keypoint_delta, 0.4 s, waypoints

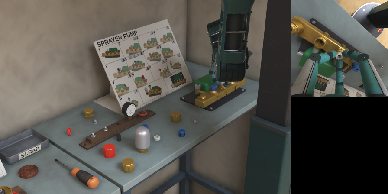R 291 631 1425, 0 100 0, -62 0 -78, 18, tips 0 -17 153, 14 8 152, -15 9 152. Base. Camera 707, -1 44 90, 100 3 0

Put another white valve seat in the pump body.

R500500500498500497503500504t500499500i500500500
